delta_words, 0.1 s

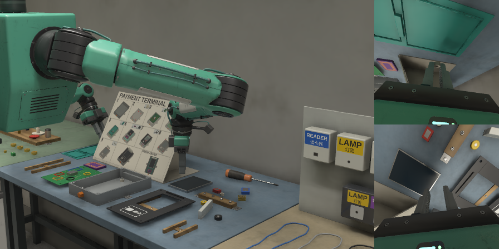R -17 554 1665, 0 100 1, -5 1 -100, 30. L -362 572 2158, 43 85 -31, 64 -4 77, 13. Base. Camera 638, 0 23 97, 100 0 0

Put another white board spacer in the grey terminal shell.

R right 59 down 7 near 13 cw 18 L left 41 up 5 near 49 tipaway 2 cw 8 tipleft 1 close 13 B500500500
